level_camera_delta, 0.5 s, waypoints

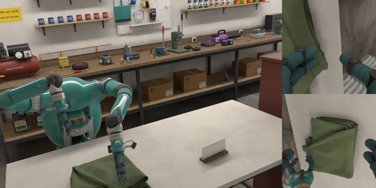R -372 510 1023, 15 94 -31, -41 35 84, 118, tips 0 -68 145, 12 67 147, -12 67 147. L -133 666 899, 12 78 -61, 16 -62 -77, 35, tips 0 27 145, 12 -25 146, -12 -26 146. Base. Camera 781, -3 33 94, 100 8 0

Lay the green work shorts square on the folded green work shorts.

R500500500500500500499t500500500 L486525492500504500501t500500500i500499500m500499500 B500500500
